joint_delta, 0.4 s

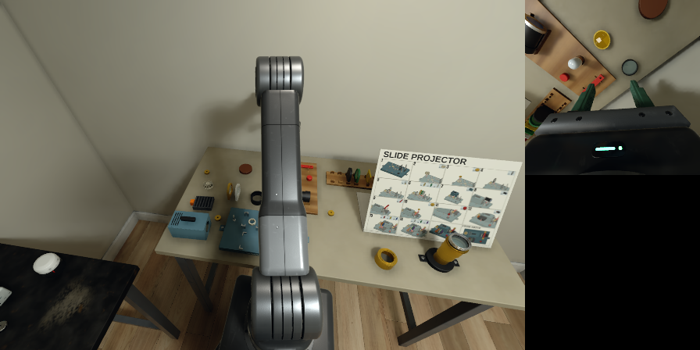R joints -11 61 50 0 69 47, 731 59 134, -1 0 -100, 60 80 -1, 64. Torso joints 526. Base. Camera -86 14 751, 70 12 -70, 17 -99 0

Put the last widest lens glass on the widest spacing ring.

R473584410500501512500 B500500500
